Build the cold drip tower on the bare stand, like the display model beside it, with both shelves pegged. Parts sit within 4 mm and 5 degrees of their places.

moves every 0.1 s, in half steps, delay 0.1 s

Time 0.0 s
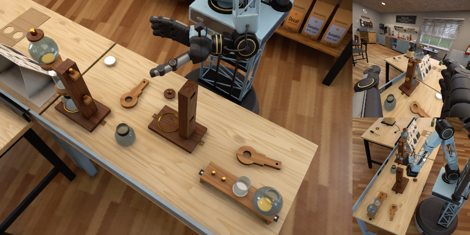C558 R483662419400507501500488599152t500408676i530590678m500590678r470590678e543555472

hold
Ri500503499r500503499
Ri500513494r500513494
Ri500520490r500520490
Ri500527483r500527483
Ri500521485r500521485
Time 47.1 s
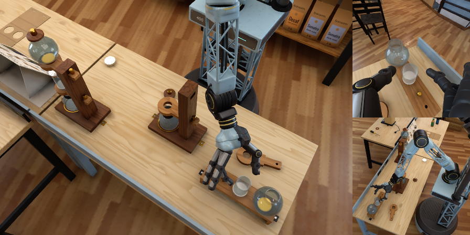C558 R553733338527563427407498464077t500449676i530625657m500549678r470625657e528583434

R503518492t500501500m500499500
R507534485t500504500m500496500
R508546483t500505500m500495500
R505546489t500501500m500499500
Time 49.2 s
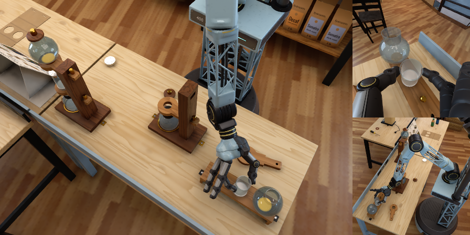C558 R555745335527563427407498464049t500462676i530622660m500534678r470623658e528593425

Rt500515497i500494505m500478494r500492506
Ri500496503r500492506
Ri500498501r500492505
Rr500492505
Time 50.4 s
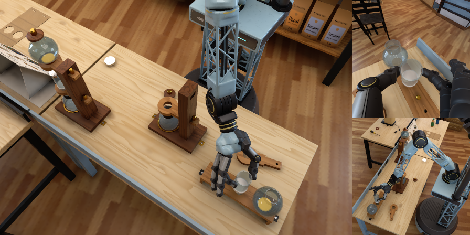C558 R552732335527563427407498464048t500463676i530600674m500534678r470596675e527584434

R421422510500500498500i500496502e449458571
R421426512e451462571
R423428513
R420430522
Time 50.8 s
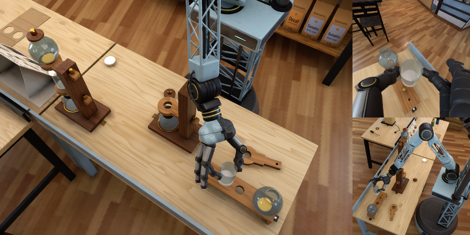C558 R536716337527562427406498465048t500463676i530595676m500534678r470595676e517574449

R419434532
R420440542
R422446550
R423454560
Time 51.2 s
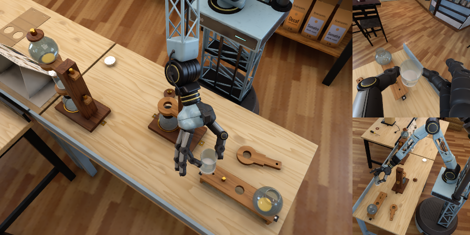C558 R520702343527562426406498465048t500463676i530595677m500534678r470595676e508568465

R426460567
R429466573
R433470577
R435476581
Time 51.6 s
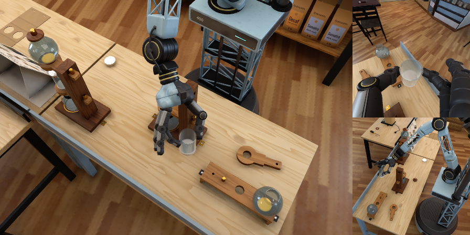C558 R504693356527562426406498465048t500463676i530595677m500534678r470595676e507562479

R436480585500498500500
R438486588
R445492592500498500500
R451498595502496500500
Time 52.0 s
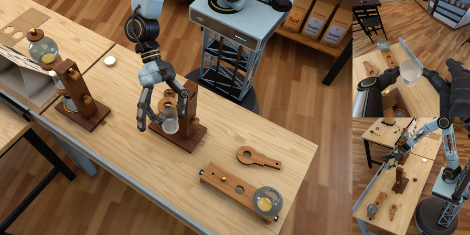C558 R490688374527562426407498464048t500463676i530595677m500534678r470594676e510557489

R459508596
R475524597500498500500
R493540595
R510552587
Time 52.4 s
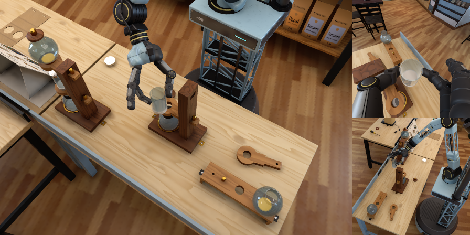C558 R482690394528562427407498463047t500463676i530595677m500534678r470594676e510555497

R522560578
R526560566
R523556554
R515546535
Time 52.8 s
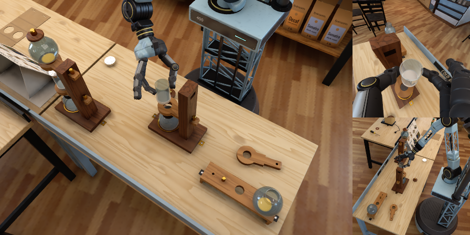C558 R486702411528562426407498463047t500463676i530595677m500534678r470595676e505557499

R510538519
R503522508
hold
hold
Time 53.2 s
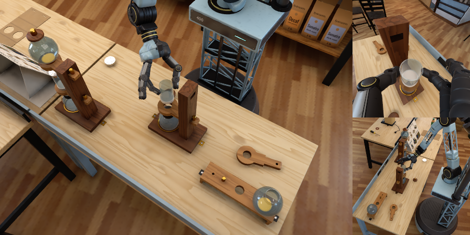C558 R488710416528562427407498462047t500463676i530595677m500534678r470594676e499560498

hold
hold
R500502498
R502506496
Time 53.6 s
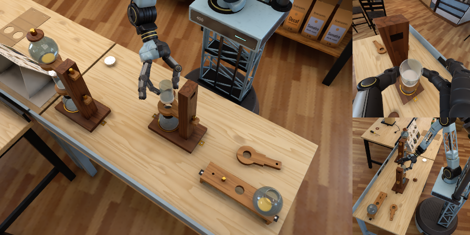C558 R488710416528562427407498462047t500463676i530595677m500534678r470594676e499560498

R501508494
R502508496
R502508498
R500510498
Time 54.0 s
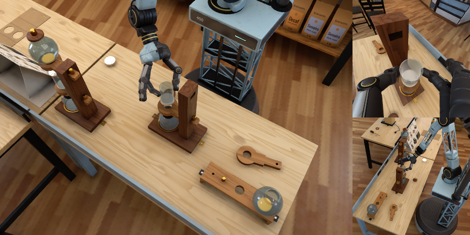C558 R488712415528562427407498462047t500463676i530595677m500534678r470594676e498561497

R500512498
R500510500
R500510500
R500510500
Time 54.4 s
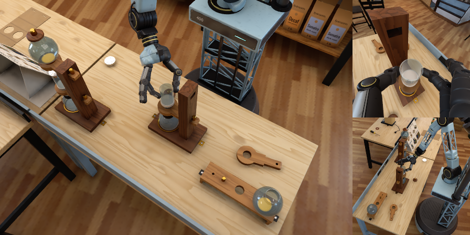C558 R488714415528562427407498462047t500463676i530595677m500534678r470594676e495562496

R500510500
R502510500
R502510500
R500510500
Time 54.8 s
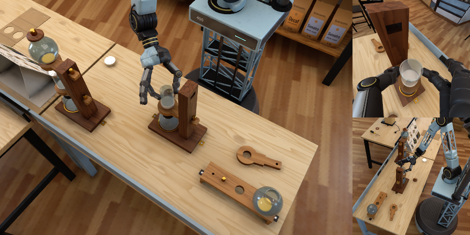C558 R488716415528562427407498462047t500463676i530595677m500534678r470594676e493564495

R500510500
R500510500
R502512500
R500512500
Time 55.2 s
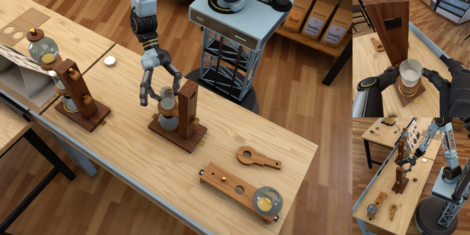C558 R488719415528562427407498462047t500463676i530595677m500534678r470594676e491565494

R500510500
R500498500
hold
hold
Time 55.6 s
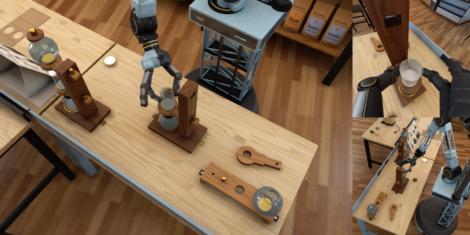C558 R488719415528562427407498462047t500463676i530595677m500534678r470594676e489566493

hold
R500500500
hold
Rt500512497m500481495
Rt500505499m500492498
R500498500t500499500m500500501
Rm500501500
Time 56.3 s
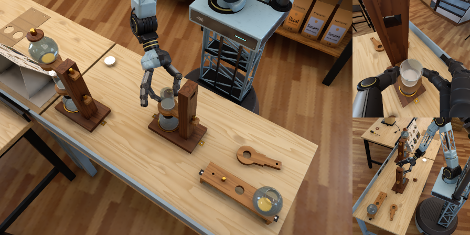C558 R488719415528562427407498462048t500463676i530595677m500534678r470594676e490566493

R500496500t500499500
Rt500499500m500500499
R500494500t500498500m500501500
R497486510t500494500i500507497m500506500r500507497
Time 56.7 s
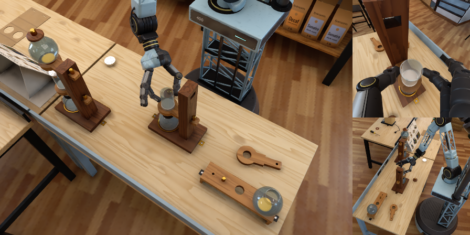C558 R488719415528562427407498462052t500461676i530595677m500536678r470594676e490566493

R488474525t500491500i500517491m500509500r500517491
R471480549500504500500t500489500i500521487m500511500r500520488
R451498571502508500500t500490500i500518487m500510500r500519487
R440518582504510500500i500512491r500514490
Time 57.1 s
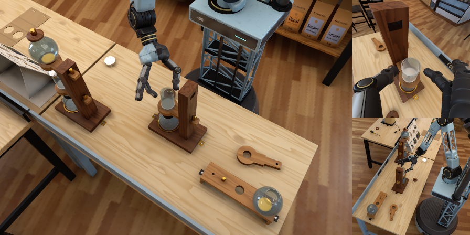C558 R485715420527562427407498463068t500453676i530610669m500544678r470609669e493563497

R436530585504514502500i500509493r500509493
R436538585504518502500
R436542585506518501500i500502498r500502498
R436542583506518501500i500501499
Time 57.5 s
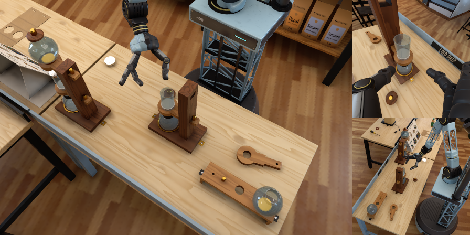C558 R472720437519564426404498473080t500447676i530624658m500550678r470624658e487565504

R438544582506520501500
R438544582506520501500i500503497e459526536
R438544582508520501500e459526538
R437544580508522501500e461528534
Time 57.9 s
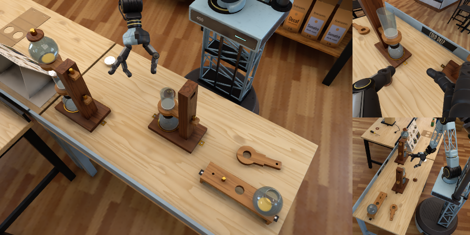C558 R458730455509567426401498486080t500447676i530623659m500551678r470624657e478571510

R439546580508522501500
R437546580506522501500
R438544582506522501500
R438544582506522501500
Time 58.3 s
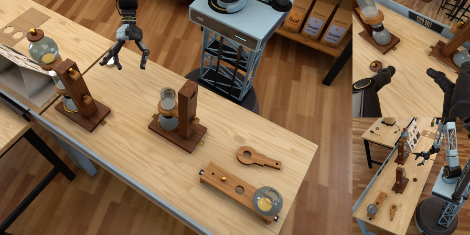C558 R445739472498570429400498502080t500447676i530622659m500551678r470624657e469577517

R437544580508520501500
R439546580508520499500
R439546580506520499500
R437546580506518499500e467540537
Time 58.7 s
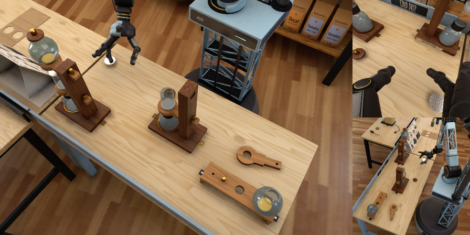C558 R432749489488573433401498516080t500447676i530622659m500551678r470624657e462585524

R437544580506518499500
R445540574506516499500
R452536563504514500500
R461528550
